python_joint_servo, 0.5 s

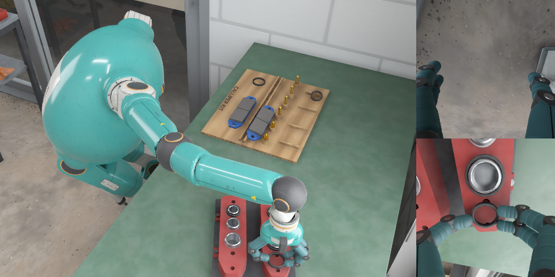R joints 113 101 -77 38 97 -100 -28, 437 -725 907, 0 -1 -100, 99 -13 0, 32, tips 0 -27 130, 12 23 131, -12 22 131. L joints 11 37 -45 66 -164 26 -46, 85 353 217, 0 1 -100, 0 -100 -1, 126, tips 0 75 145, 12 -74 147, -12 -74 147. Torso joints 310. Base. Camera 242 -1273 1812, 5 73 -68, 100 -7 0
right.servo_j([1.969, 1.757, -1.351, 0.657, 1.698, -1.748, -0.496])
right.gripper.move(0.032)
right.move_thumb(0.000, -0.027, 0.130)
right.move_index(0.012, 0.023, 0.131)
right.move_middle(-0.012, 0.022, 0.131)
left.servo_j([0.195, 0.652, -0.789, 1.143, -2.863, 0.458, -0.805])
left.gripper.move(0.126)
left.move_thumb(0.000, 0.075, 0.145)
left.move_index(0.012, -0.074, 0.147)
left.move_middle(-0.012, -0.074, 0.147)
torso.move(0.310)
base.move(0.000, 0.000, 0.000)

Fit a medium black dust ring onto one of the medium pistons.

right.servo_j([2.000, 1.826, -1.302, 0.885, 1.689, -1.797, -0.324])
right.gripper.move(0.018)
right.move_thumb(0.000, -0.023, 0.129)
right.move_index(0.012, 0.020, 0.130)
right.move_middle(-0.012, 0.020, 0.130)
